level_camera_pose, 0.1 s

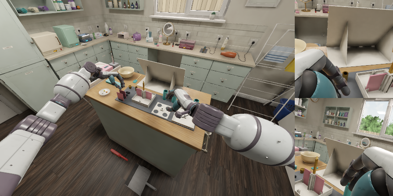R 125 445 437, -37 83 43, 7 -43 90, 50, tips 22 23 153, 30 93 155, 6 94 154. L -210 521 695, 52 81 -27, -45 -1 -89, 11, tips 21 -43 153, 30 -74 155, 6 -74 154. Base. Head 0 43. Camera 648, 0 68 73, 100 0 0
R531611359463583543507457590050t500500500i500500500m500500500 L447630424552581473455499411011t500500500i500500500m500500500 B500500500 E500500

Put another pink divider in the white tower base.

R531611359463583543507457590051t500499500 L447634424552581473455498411011
